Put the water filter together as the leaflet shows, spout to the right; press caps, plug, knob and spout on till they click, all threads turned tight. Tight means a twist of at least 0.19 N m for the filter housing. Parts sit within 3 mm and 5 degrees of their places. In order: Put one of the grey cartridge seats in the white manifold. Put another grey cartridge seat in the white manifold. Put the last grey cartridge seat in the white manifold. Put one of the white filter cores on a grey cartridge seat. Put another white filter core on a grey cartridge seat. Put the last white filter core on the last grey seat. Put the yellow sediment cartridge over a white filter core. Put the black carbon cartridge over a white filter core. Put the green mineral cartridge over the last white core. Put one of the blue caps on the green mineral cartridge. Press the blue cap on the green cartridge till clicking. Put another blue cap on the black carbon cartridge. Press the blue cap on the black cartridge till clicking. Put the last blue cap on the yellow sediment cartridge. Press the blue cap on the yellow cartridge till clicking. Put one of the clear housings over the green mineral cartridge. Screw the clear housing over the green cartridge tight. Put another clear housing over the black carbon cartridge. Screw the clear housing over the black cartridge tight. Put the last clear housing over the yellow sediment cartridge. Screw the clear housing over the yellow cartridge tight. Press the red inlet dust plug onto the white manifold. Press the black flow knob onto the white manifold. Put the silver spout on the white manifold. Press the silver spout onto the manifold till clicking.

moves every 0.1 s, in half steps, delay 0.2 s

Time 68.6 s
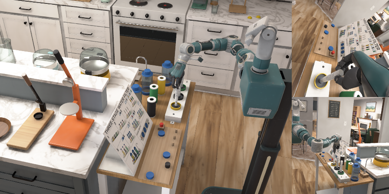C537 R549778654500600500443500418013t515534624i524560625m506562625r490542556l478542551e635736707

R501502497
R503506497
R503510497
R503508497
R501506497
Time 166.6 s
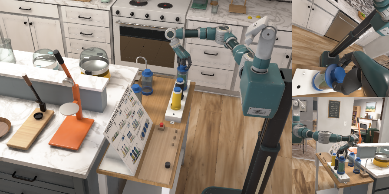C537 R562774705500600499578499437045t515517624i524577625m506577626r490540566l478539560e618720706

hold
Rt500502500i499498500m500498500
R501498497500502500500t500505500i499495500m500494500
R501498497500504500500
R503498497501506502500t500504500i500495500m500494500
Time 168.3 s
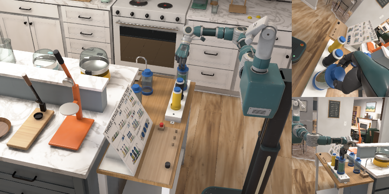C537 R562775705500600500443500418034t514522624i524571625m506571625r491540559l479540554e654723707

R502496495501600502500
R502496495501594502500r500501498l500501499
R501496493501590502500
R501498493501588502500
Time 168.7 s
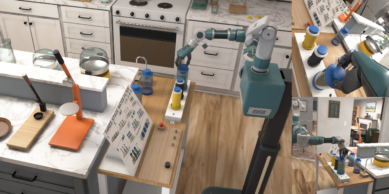C537 R562775705500600500403500476034t514522624i524571625m506571625r490541558l478541552e666721703

R501498493503588501500r500502499l500500499
R501498493502590499500
R499498494502598499500
R499498494500606500500
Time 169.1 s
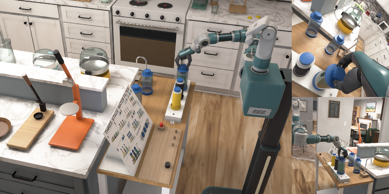C537 R562775705500600500404500530034t514522624i524571625m506571625r490542556l478542551e667720703

R498498496502614499500
R498500496502618499500
R498500496502620499500
R498500496502610499500
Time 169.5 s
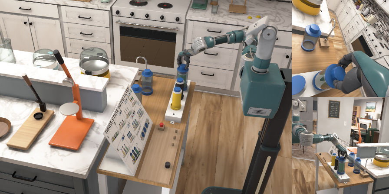C537 R562775705500600499447500585034t514522624i524571625m506571625r490543555l478542551e655721706

R498498496501570497500
hold
hold
Rt505520495
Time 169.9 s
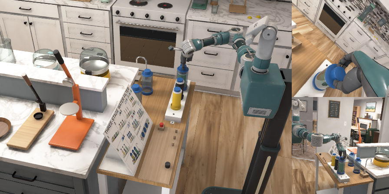C537 R562775705500600500515500599034t513522624i524571625m505571625r490543555l478542551e635724708

Rt502510498i499495499m500495499
Rt499500500i499500500m500501500
Rt499499500i500501500
R500498496500492500500t500499500i500502500m500502500
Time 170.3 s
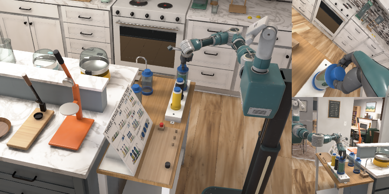C537 R562775705500600500517500599035t514522624i524571625m506572626r490543555l478542551e634724708

R500498496500458500500t500498500i501502500m500502500
R503498497500418500500t500497500i500503500m500503500
R506498498500396500500t500496500i500503500m500503500
R507496497501390502500m500502500
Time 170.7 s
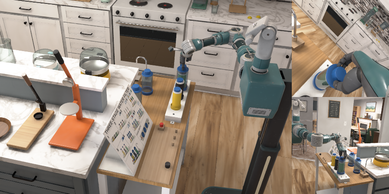C537 R561775704501600500499500600040t513520624i524574625m505575626r490543555l478542551e636724708

R506496498501388502500t501498500r500499502l500499501
R503496497501390502500t501500500m501500500r500498506l501498505e595486478
R504498498501398502500t501500500r500498504
R501498497499408503500t501500500r500498507l501498504
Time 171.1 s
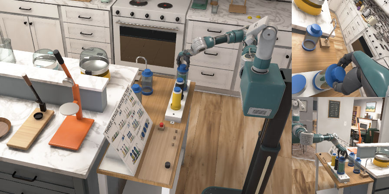C537 R562775704501600501430500572046t514516624i524577625m505577626r490543557l478541551e657719706

R502498499498414501500l500499504
R502498499498418501500r500499505l500500504
R502498499501418502500r500500502
R502498499501416502500
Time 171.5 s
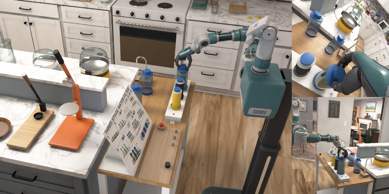C537 R562775704501600500400500509046t515516624i524577625m506577626r490540565l478539558e667717703

R501498497500412500500
R501498497500406500500
R499500498498398501500
R499500498498392501500
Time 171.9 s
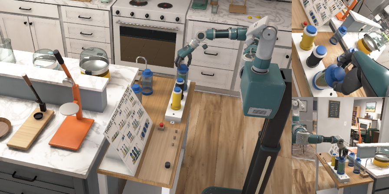C537 R562774704500600500409500459046t515516624i524577625m506577626r490540566l478539559e664719704

R501500497500390500500
R503498497502388499500
R503500497501388497500
R501500497501388497500
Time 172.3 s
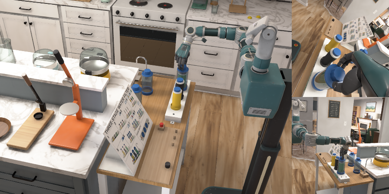C537 R562775705499600500460499408046t515516624i524577625m506577626r490540566l478539559e649722707

R501500497501390497500e404508494
R504500498501396497500
R504500498502414499500
R504500498502432499500e454488494
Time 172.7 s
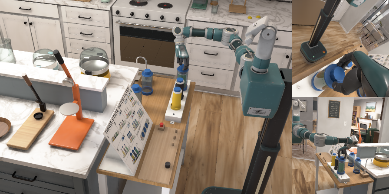C537 R562775704499600499535499406046t515516624i524577625m506577626r490540566l478539559e629724707

R504500498502440499500
R502498499504454498500
R501500497502476499500
R502498499502494499500
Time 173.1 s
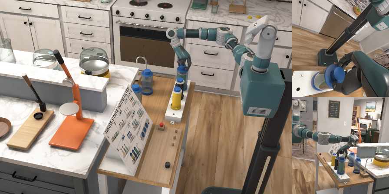C537 R562775705500600498574499433046t515516624i524577625m506577626r490540566l478539559e620722706

hold
hold
Rt500503500i500497500m500496500
R501498497500504500500t500505500i500495500m500494500
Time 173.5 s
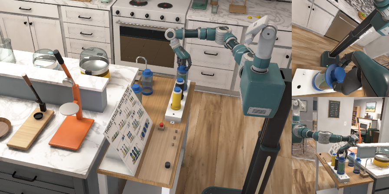C537 R562775705500600499578499437046t515516624i524577625m506577626r490540566l478539559e618721706

Ri500495500m500494500
R502498499500506500500t500504500i500495500m500494500
R501498497502508499500i500498500m500497499
R501498497503518501500t501510498i499495499m500494498r500501498l501500498
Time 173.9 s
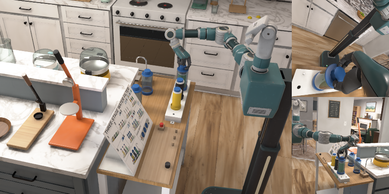C537 R562775705500600499577499436038t515520624i524573626m506573626r490540566l478539559e618721706

R501498497501552502500t502518496i499491498m500490496r500500497
R504498498501592502500t503521495i499490497m499489496l501500497
R504498498500614500500t502521495i499488497m499487496r500500497
R503496497501620502500r500500497l500500498
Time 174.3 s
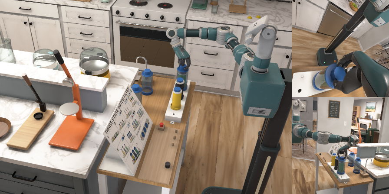C537 R562775705500600500559500419035t514522624i524572625m507572626r490540564l479539558e620721706

R503496497501620502500t503521495r500500497l500500498
R503496497501620502500r500500497l500501498
R503496497499620503500
R503496497499620503500i498489498r500501497l500501498
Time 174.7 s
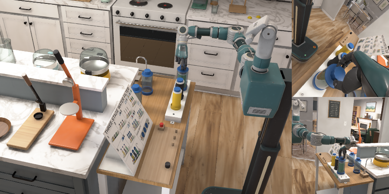C537 R562775705501600500481501402034t514522624i525571625m506571626r491540560l479539555e637722708

R503496497501614502500
R501496497501608502500
R500496496502600504500r499501499l500501498
R500496496502592504500
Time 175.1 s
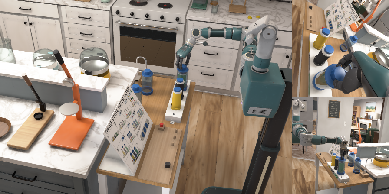C537 R562775705501600500416501445034t514522624i524571626m506571626r491541557l479541553e657720706

R500496496501586502500
R500498496500586500500m500488496r500502499
R502498495500586500500
R500498496500588500500
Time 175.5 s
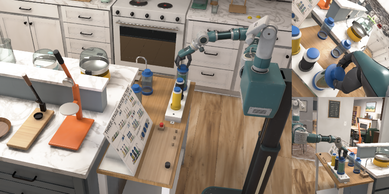C537 R562775705500600500400500505034t515522624i524571626m506571626r490542556l478542551e667717703

R500498496501594502500
R500498496501600502500
R499498498502608499500
R499500498499616498500
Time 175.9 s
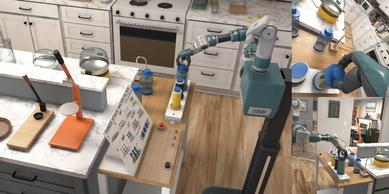C537 R562775705499600500422500563034t514522624i524571626m506571626r490543556l478542551e664716704

R499500498499620498500
R499500498501618497500
R499498498501584497500t505522494
R501498497501540497500
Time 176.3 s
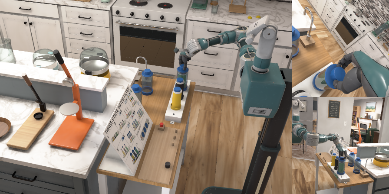C537 R562775705499600500490500599034t514522624i524570626m506571626r490543556l478542551e645721708

hold
hold
Re496484500
hold
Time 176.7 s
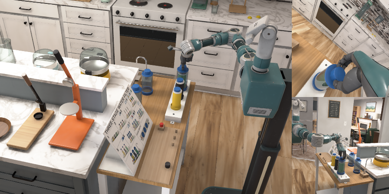C537 R562775705499600501517500599034t514521624i524570626m506571626r490543556l478542551e635725708

hold
Re501492502
hold
hold
